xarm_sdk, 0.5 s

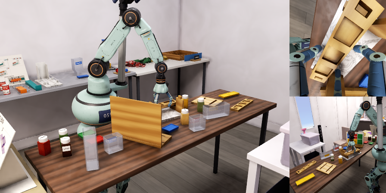R 251 281 873, -1 0 -100, 99 -15 -1, 92, tips 0 -54 147, 46 27 146, -46 27 147. Base. Camera 1461 -816 1470, -74 59 -31, 63 78 -2
arm.set_servo_cartesian([250.6, 280.5, 872.8, -179.4, 0.0, 81.3])
arm.set_gripper_position(548)
arm.move_thumb(0.0, -54.3, 146.7)
arm.move_index(46.5, 26.9, 146.4)
arm.move_middle(-46.1, 27.1, 146.9)
base.move(0.0, 0.0, 0.0)

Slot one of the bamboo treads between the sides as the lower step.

arm.set_servo_cartesian([230.4, 284.3, 902.1, -179.4, 0.0, 81.3])
arm.set_gripper_position(850)
arm.move_thumb(0.0, -79.6, 147.2)
arm.move_index(71.4, 41.0, 146.1)
arm.move_middle(-71.1, 41.2, 146.6)
